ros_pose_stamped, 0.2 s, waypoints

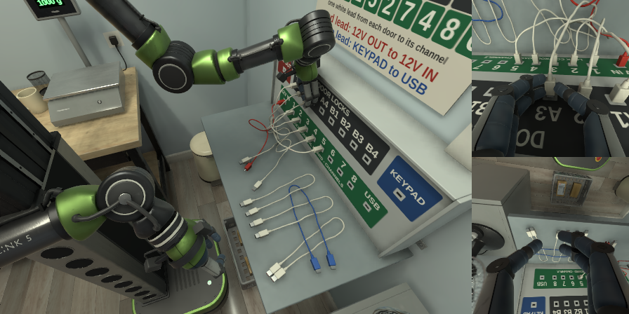R 250 -258 167, 36 8 -93, -21 98 0, 23, tips 0 -21 145, 12 19 146, -12 20 147. L 645 81 215, 20 -9 -97, 10 99 -7, 10, tips 0 13 145, 12 -15 146, -12 -13 147. Base. Camera 267 -428 657, 16 62 -76, 95 -31 -5
right_pose: {position: {x: 0.2503, y: -0.2583, z: 0.1667}, orientation: {x: -0.101, y: 0.977, z: 0.021, w: 0.188}}
right_gripper: {position: 0.0234}
right_thumb: {thumb_x: 0.0000, thumb_y: -0.0207, thumb_z: 0.1454}
right_index: {index_x: 0.0115, index_y: 0.0194, index_z: 0.1460}
right_middle: {middle_x: -0.0115, middle_y: 0.0202, middle_z: 0.1467}
left_pose: {position: {x: 0.6447, y: 0.0810, z: 0.2147}, orientation: {x: 0.047, y: 0.993, z: -0.042, w: 0.104}}
left_gripper: {position: 0.0099}
left_thumb: {thumb_x: 0.0000, thumb_y: 0.0132, thumb_z: 0.1446}
left_index: {index_x: 0.0115, index_y: -0.0148, index_z: 0.1462}
left_middle: {middle_x: -0.0115, middle_y: -0.0128, middle_z: 0.1469}
base: {forward: 0.0000, left: 0.0000, turn_left: 0.000}

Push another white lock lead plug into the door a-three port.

right_pose: {position: {x: 0.2507, y: -0.2584, z: 0.1666}, orientation: {x: -0.101, y: 0.977, z: 0.021, w: 0.188}}
right_gripper: {position: 0.0233}
right_thumb: {thumb_x: 0.0000, thumb_y: -0.0201, thumb_z: 0.1455}
right_index: {index_x: 0.0115, index_y: 0.0195, index_z: 0.1460}
right_middle: {middle_x: -0.0115, middle_y: 0.0201, middle_z: 0.1468}
left_pose: {position: {x: 0.6521, y: 0.0808, z: 0.2152}, orientation: {x: 0.047, y: 0.992, z: -0.042, w: 0.106}}
left_gripper: {position: 0.0000}
left_thumb: {thumb_x: 0.0000, thumb_y: -0.0146, thumb_z: 0.1277}
left_index: {index_x: 0.0115, index_y: 0.0080, index_z: 0.1353}
left_middle: {middle_x: -0.0115, middle_y: 0.0120, middle_z: 0.1339}
base: {forward: 0.0002, left: 0.0000, turn_left: 0.000}
